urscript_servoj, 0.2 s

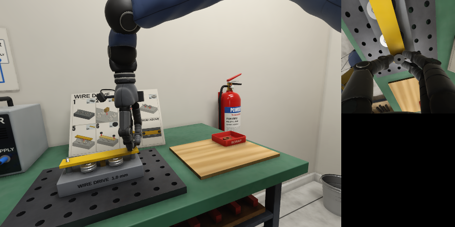R joints -9 136 3 112 -62 37 -152, 601 -574 98, 0 0 -100, 14 -99 0, 18, tips 0 -21 176, 15 20 178, -15 19 177. Torso joints 480. Base. Camera 408 -115 266, 14 -97 -18, -99 -13 -6
servoj([-0.1612, 2.3658, 0.0588, 1.9489, -1.0805, 0.6539, -2.6452])
rq_move(225)
set_thumb([0.000, -0.021, 0.176])
set_index([0.015, 0.020, 0.178])
set_middle([-0.015, 0.019, 0.177])
set_torso([0.480])
set_base([0.000, 0.000, 0.0000])

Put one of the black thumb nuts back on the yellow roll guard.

servoj([-0.1677, 2.3409, 0.0855, 1.9446, -1.1161, 0.6420, -2.3849])
rq_move(249)
set_thumb([0.000, -0.001, 0.167])
set_index([0.015, 0.003, 0.171])
set_middle([-0.015, 0.003, 0.172])
set_base([0.000, 0.000, 0.0002])
